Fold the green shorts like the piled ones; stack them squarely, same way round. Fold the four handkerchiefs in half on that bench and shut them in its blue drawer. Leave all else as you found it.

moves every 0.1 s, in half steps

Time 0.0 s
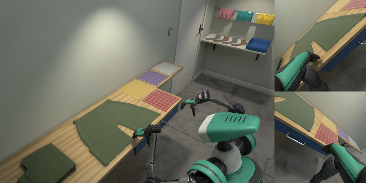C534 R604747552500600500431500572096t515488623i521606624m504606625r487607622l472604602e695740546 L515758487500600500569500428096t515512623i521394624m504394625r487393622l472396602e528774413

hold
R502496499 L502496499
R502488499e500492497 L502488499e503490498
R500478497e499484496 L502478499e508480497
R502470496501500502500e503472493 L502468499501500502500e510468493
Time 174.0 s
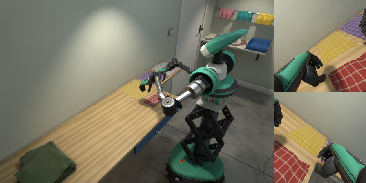C534 R558733650495600494417499556026t515526624i521567626m504568626r487568621l472570609e651727666 L524733606504600506576501435026t515474624i521433626m504433626r488432622l472431609e555697503

R492496509 L491496505
hold
hold
hold
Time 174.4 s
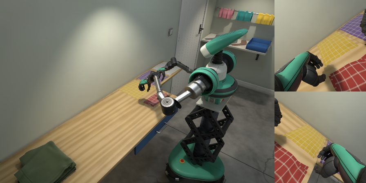C534 R557733652496600493417500556026t515526624i521567626m504568626r487568621l472570609e650726666 L523732607505600507577500436026t515474624i521433626m504433626r488432622l472431609e554698504

R493502507t500497500i500503500m500502500r500503500l500503500 L493504507t500502500i500498500m500498500r500498500l501497500
R484508512t500492500i500508500m500508500r500508500l500508500 L485508513t500508500i500492500m500492500r500492500l501491500
R473512521500502500500t500487500i500513500m500513500r500513500l501510500e491490505 L475514522499502499500t500513500i500487500m500487500r500488500l501489500
R466516525t500488500i500512500m500512500r500512500l500512500 L464518529t500513500i500487500m500487500r500488500l500490500
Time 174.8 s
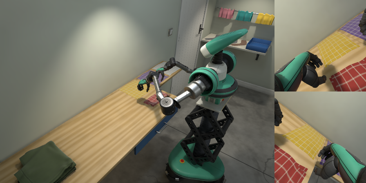C534 R555734653496600494417500556037t515521624i521573626m504573626r487573621l472575609e649725667 L521733609505600507577500436036t515478624i521428626m504428626r487427622l473425609e553700507

R458520531500502500500t500492500e484482506 L455520537500502500500r500492500l500494500
R454524535500502500500e481472514 L451522541l500495500
R451524538501504501500e479472513 L449524542501502501500l500497500
R449524539 L448526543500504503500
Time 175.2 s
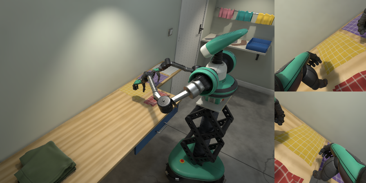C534 R545739661496600494418500558056t515511624i521582626m504583626r487583621l472585609e645720669 L510738617506600506575499434057t515489624i521417626m504417626r487417622l473415609e551705518

R449524539500504503500 L448526543
R449524539 L448524543501502502500
R451524538500504500500 L449524542501502501500
R451522538 L449524542501502501500
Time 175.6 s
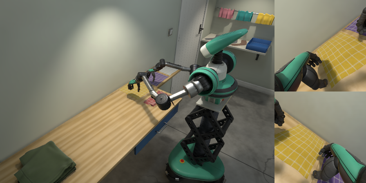C534 R534744669496600493420501560056t515511624i521583626m504583626r487583621l472585609e639717666 L500744626506600505574499432057t515489624i521417626m504417626r487417622l473415609e549707530

R451524538501502501500 L448524543501502501500
R451524538501502501500 L449524542501502501500
R455520534501504501500 L454522538
R461518529 L458518534500502503500
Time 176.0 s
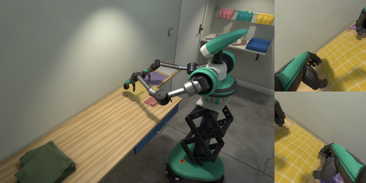C534 R524749677496600493421501561056t515511624i521583626m504583626r487583621l472585609e631711663 L489749635506600505573499431057t515489624i521417626m504417626r487417622l473415609e549707544

R469514522 L469514525
R479508516e482474495 L478508517
R488502508 L488504508501500501500
R497500503
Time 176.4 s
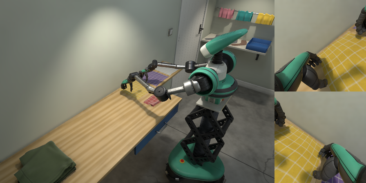C534 R519751680496600494421500562056t515511624i521583626m504583626r487583621l472585609e626705661 L484751639506600505572499430057t515489624i521417626m504417626r487417622l473415609e549706551

hold
hold
R500504500 L500504500
R500508500e501498504 L500508500
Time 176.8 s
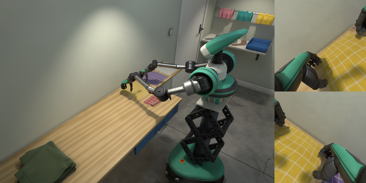C534 R520752680496600494421500562056t515511624i521583626m504583626r487583621l472585609e626705661 L484751639505600505572500430057t515489624i521417626m504417626r487417622l473415609e549706551

R499514499e503496503 L501514501
R499518499e503496503 L503518503
R500524497499500501500 L503524503
R499526499 L504528502
